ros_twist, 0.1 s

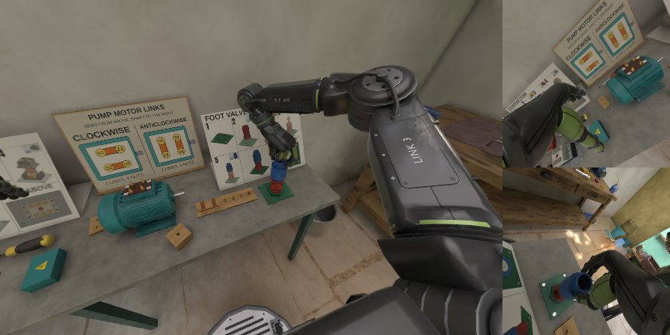R 488 -259 169, 0 -2 -100, -75 -66 1, 37, tips 15 20 124, 24 71 125, 6 72 125, -10 41 57, -22 41 52. L 407 372 260, 0 0 -100, -100 0 0, 96, tips 15 12 123, 21 -106 124, 4 -106 125, -13 -107 122, -28 -104 102. Base. Head -18 43. Camera 101 -24 539, 70 -23 -68, -31 -95 0

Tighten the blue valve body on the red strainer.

right_twist: {linear: {x: -0.007, y: 0.001, z: 0.001}, angular: {x: 0.00, y: 0.01, z: -2.00}}
right_gripper: {position: 0.022}
right_thumb: {thumb_x: 0.000, thumb_y: 0.000, thumb_z: 0.000}
right_index: {index_x: 0.000, index_y: 0.000, index_z: 0.000}
right_middle: {middle_x: 0.000, middle_y: 0.000, middle_z: 0.000}
right_ring: {ring_x: 0.000, ring_y: 0.006, ring_z: -0.012}
right_little: {little_x: 0.000, little_y: 0.000, little_z: 0.000}
left_twist: {linear: {x: 0.000, y: 0.000, z: 0.000}, angular: {x: 0.00, y: 0.00, z: 0.00}}
left_gripper: {position: 0.096}
left_thumb: {thumb_x: 0.000, thumb_y: 0.000, thumb_z: 0.000}
left_index: {index_x: 0.000, index_y: 0.000, index_z: 0.000}
left_middle: {middle_x: 0.000, middle_y: 0.000, middle_z: 0.000}
left_ring: {ring_x: 0.000, ring_y: 0.000, ring_z: 0.000}
left_little: {little_x: 0.000, little_y: 0.000, little_z: 0.000}
cmd_vel: {linear: {x: 0.000, y: 0.000}, angular: {z: 0.00}}
head: {pan: 0.00, tilt: 0.00}
